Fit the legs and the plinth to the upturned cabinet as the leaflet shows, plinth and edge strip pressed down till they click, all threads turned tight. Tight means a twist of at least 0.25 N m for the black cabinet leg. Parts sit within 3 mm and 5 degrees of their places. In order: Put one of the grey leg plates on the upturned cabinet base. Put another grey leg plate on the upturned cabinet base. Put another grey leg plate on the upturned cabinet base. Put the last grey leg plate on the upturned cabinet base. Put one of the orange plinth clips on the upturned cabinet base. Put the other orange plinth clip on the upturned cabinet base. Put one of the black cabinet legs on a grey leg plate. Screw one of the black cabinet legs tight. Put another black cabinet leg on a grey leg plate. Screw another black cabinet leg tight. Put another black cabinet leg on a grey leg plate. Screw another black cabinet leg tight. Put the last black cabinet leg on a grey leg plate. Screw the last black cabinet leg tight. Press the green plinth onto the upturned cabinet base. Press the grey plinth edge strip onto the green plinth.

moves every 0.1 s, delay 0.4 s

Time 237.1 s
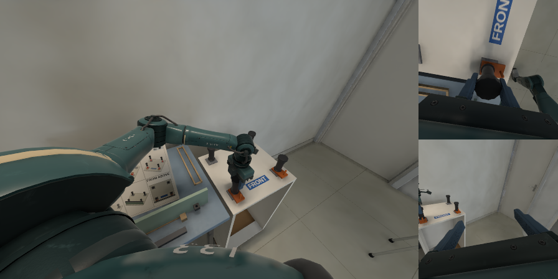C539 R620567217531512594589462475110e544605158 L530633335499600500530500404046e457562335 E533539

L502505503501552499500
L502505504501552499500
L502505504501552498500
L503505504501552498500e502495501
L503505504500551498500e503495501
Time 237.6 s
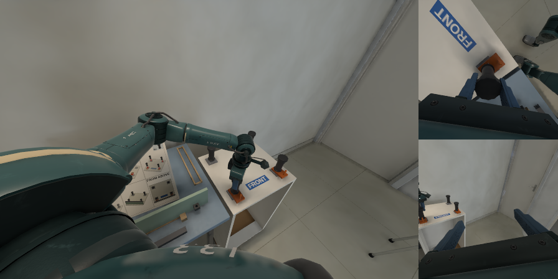C539 R620566217531512594589462475110e544605158 L530633335499600500439499421046e458560336 E533539

L503505504500551498500e502495501
L504505504500552498500
L504505504500553498500
L504505504500552497500
L505505504500552497500
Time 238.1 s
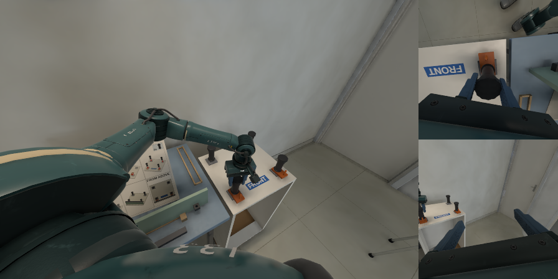C539 R620567217531512594589462475110e544605158 L529633335498600500400498504046e459557337 E533539

L505505504500551498500
L505505504499549498500
L505505503499531498500
L505505503499511499500
hold
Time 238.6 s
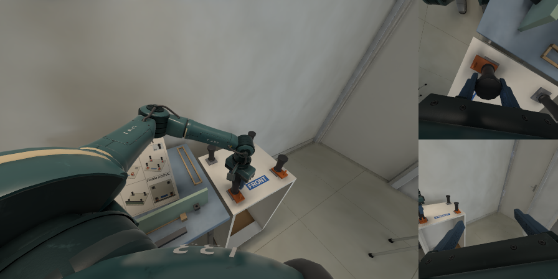C539 R620567217531512594589462475110e544605158 L529633335499600501446499584046e459554337 E533539

hold
L505505503499500499510
L505505503499500499508
hold
hold
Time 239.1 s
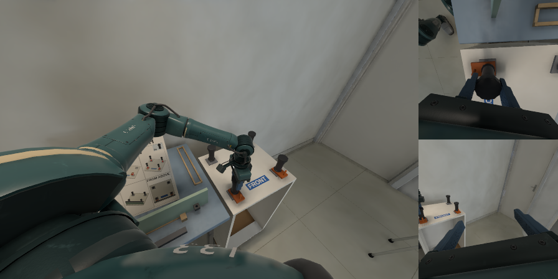C539 R620567217531512594589462475110e544605158 L529633335500600501480499598046e459554338 E533539

L500499499500496500500
L500500500500478500500
L499500500500458500500
L499500500500448500500
L499500500499446500500e500502500
